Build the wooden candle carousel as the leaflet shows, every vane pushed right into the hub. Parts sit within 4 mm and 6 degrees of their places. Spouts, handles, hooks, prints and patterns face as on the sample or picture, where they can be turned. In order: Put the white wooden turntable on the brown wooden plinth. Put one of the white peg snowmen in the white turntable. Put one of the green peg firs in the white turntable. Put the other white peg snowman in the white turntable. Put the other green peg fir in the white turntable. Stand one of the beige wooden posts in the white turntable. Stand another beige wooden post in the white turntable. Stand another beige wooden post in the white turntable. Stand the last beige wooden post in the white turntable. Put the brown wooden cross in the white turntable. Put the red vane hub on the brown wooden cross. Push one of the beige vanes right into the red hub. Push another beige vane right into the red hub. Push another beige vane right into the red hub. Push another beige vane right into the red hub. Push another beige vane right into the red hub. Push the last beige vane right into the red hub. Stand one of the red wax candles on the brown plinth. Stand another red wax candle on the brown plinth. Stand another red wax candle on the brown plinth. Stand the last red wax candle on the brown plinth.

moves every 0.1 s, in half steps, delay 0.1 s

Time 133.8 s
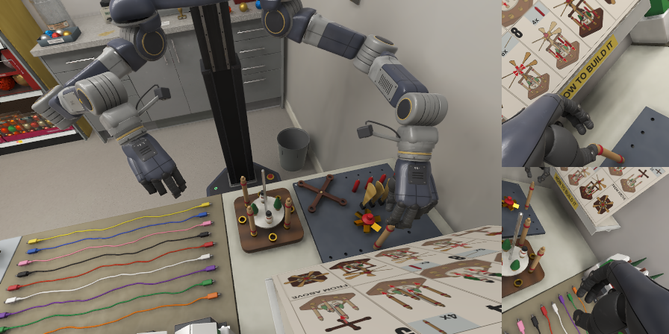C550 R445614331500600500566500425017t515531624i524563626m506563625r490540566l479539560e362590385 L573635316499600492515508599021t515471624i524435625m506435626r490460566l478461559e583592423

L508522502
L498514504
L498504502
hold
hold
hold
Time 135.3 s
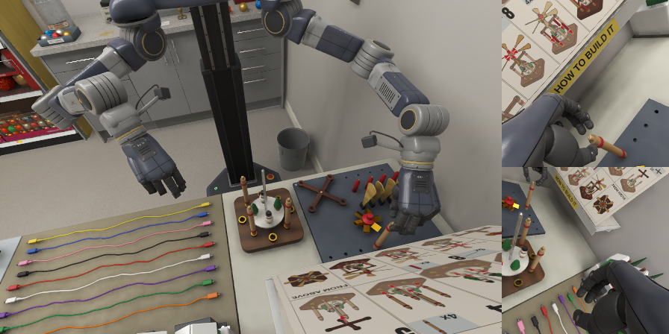C550 R445614331500600500566500425017t515531624i524563626m506563625r490540566l479539560e362590385 L574643316499600492515508599021t515471624i524435625m506435626r490460566l478461559e581597424

L500520502
L498510502
hold
hold
Lt500497500i500504500m500505500
Lt500496500
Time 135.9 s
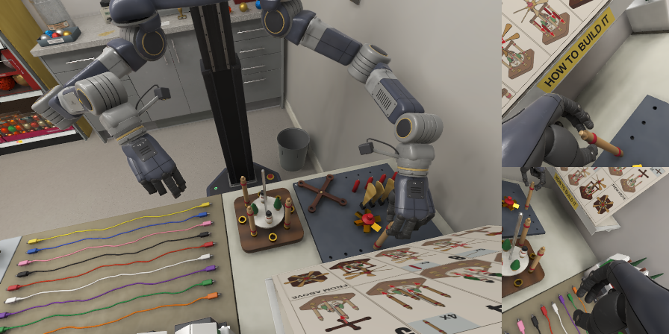C550 R445614331500600500566500425017t515531624i524563626m506563625r490540566l479539560e362590385 L575647316499600491515509598021t515471624i524435625m506435626r490460566l478461559e580599424

Li500505500m500506500
Lt500497500i500505500m500506499
Lt500497500i500505500m500506500
Lt500497500i500505500m500505500
Lt500501500i500505500m500499500
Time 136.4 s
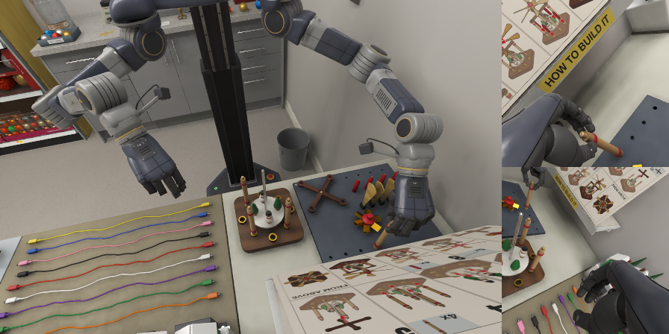C550 R445614331500600500566500425017t515531624i524563626m506563625r490540566l479539560e362590385 L575647316499600491515509598010t515467624i524442625m506443626r490460566l478461559e580599424

Lt500498500i500501500m500502499
Lt501491498i499503499m500505498r500500499
Lt502486496i498504498m499508497r500500497l501500497
hold
Lt501487496i499506498m499509497r500500497
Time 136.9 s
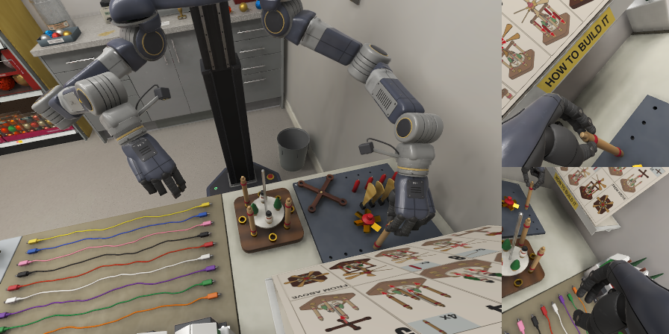C550 R445614331500600500566500425017t515531624i524563626m506563625r490540566l479539560e362590385 L575647316499600491515509598008t515466625i524444626m506444626r490460565l479461558e580599424

Lr500500497l501499498
Lm500508496l501499498
Lr500500497l500500498
L498496502r500499497l500500498
L498486502
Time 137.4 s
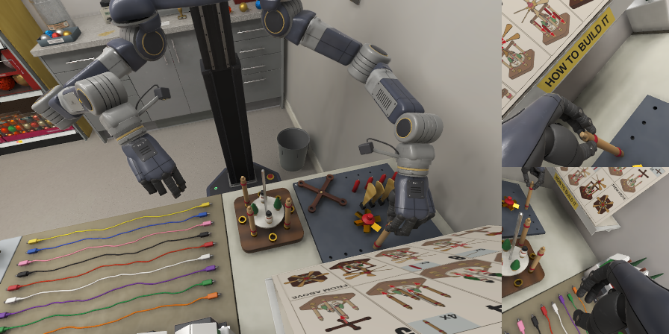C550 R445614331500600500566500425017t515531624i524563626m506563625r490540566l479539560e362590385 L575647316499600491515509598006t515466624i524445626m506444626r490460560l479460554e580599424

L498474502t500487496r500499497l500499498
L494462506e508480500
L482454515e512478506
L457456529498500498500r500499499l500499499e517484521
L431464544e515496532
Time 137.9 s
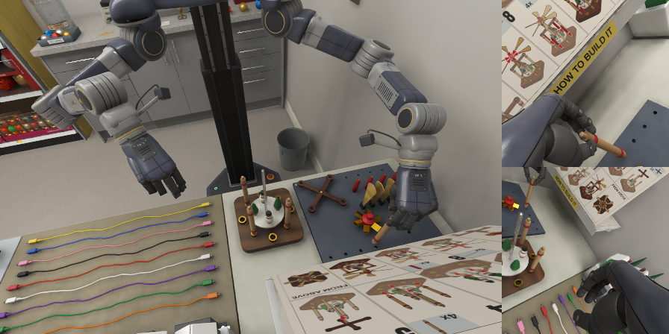C550 R445614331500600500566500425017t515531624i524563626m506563625r490540566l479539560e362590385 L572638318499600491515509598006t515466624i524445626m506444626r490459557l478459552e583595427

L414474555m500509496r500498499e513498532
L408482559t501485495i498507497
L408488559t501483494i498508497m499510495
L408492559500500500500
L406496559t501483494m499511494
